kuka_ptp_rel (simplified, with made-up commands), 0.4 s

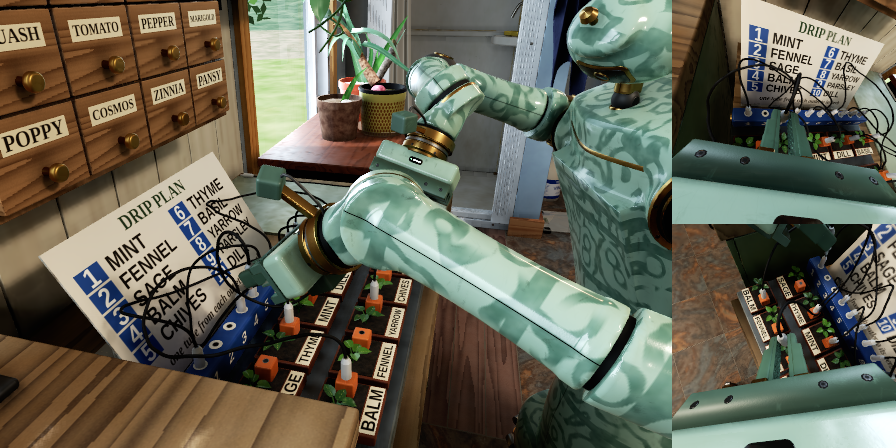R joints 132 -2 -88 89 -121 77 8, 560 184 163, 40 46 -79, 88 -42 20, 11. L joints 109 64 -70 99 -108 58 -4, 715 288 165, 70 -44 -57, -45 -88 13, 12. Torso joints 88. Base. Camera 588 761 463, 6 -90 -44, -100 -6 -1

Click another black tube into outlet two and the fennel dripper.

R: PTP_REL {A1 -11.65, A2 2.71, A3 1.76, A4 0.64, A5 -2.22, A6 -9.97, A7 5.04}
R: GRIP(0.5)
L: PTP_REL {A1 2.18, A2 -7.09, A3 -5.71, A4 -8.95, A5 -5.61, A6 8.16, A7 -7.14}
L: GRIP(0.0)
